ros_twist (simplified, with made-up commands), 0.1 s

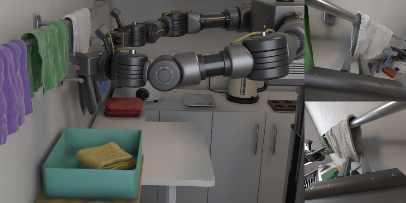R 718 253 433, 64 77 0, 77 -64 0, 27. L 717 472 429, 75 -66 0, -66 -75 0, 20. Base. Camera 497 1540 645, 2 -95 -30, -100 -2 1

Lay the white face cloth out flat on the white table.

right_twist: {linear: {x: 0.000, y: 0.000, z: 0.000}, angular: {x: 0.00, y: 0.00, z: 0.00}}
right_gripper: {position: 0.022}
left_twist: {linear: {x: -0.002, y: 0.000, z: -0.003}, angular: {x: 0.00, y: 0.00, z: 0.06}}
left_gripper: {position: 0.000}
cmd_vel: {linear: {x: 0.000, y: 0.000}, angular: {z: 0.00}}
